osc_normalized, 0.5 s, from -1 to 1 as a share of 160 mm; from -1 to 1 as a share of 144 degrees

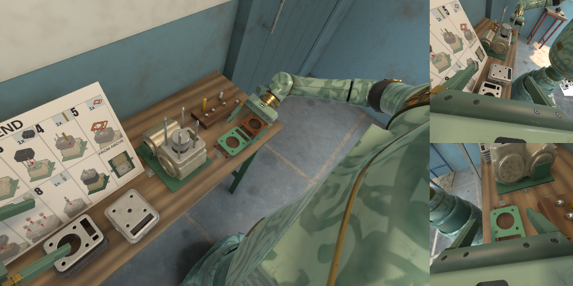R 388 -261 819, 2 81 -58, 100 -3 0, 104. L 419 307 976, 5 -87 -48, -100 -8 5, 110. Base. Camera 177 209 1457, 30 -47 -83, -69 -71 15

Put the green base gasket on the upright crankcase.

[0.000, 0.000, 0.000, 0.000, 0.000, 0.000, -0.89, 0.036, 0.116, -0.630, 0.030, -0.015, -0.025, -1.00, 0.000, 0.000, 0.000]
